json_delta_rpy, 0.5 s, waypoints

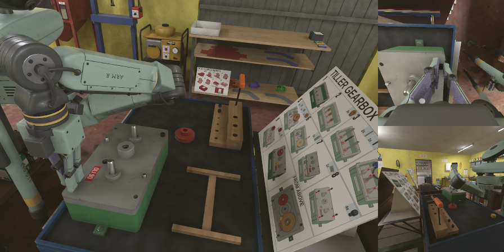R 354 -316 107, -1 0 -100, -97 22 1, 9. Base. Camera 558 -651 480, 9 81 -58, 100 -7 6

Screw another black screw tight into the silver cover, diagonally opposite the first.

{"arm": {"position": {"x": 0.0, "y": 0.1, "z": -1.0}, "rotation": {"roll": 0.0, "pitch": -0.1, "yaw": -3.3}, "grip": 0.16}, "base": {"forward": 0.0, "left": 0.1, "turn_left": 0.0}}
